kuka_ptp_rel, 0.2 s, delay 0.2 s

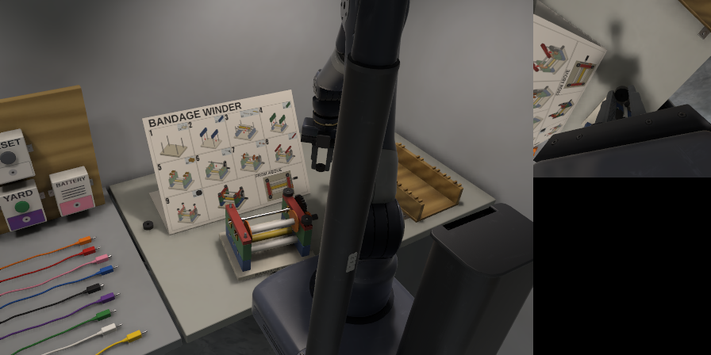R joints 23 30 102 0 48 16, 415 -154 158, 0 0 -100, -63 -78 0, 24. Torso joints 582. Base. Camera -409 462 851, 71 -39 -59, -46 -89 4

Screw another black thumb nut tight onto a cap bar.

PTP_REL {A1 -2.83, A2 -0.85, A3 1.30, A4 -0.06, A5 -0.44, A6 -14.10}
GRIP(0.8)
